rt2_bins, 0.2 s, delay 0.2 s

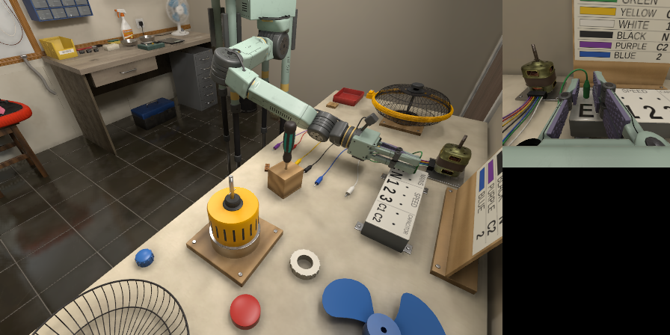R 937 55 76, 85 52 -9, 53 -85 3, 23. Base. Camera 1274 -515 463, -74 29 -61, 37 93 -1

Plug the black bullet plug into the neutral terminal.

0 122 122 128 93 139 143 207 128 128 128
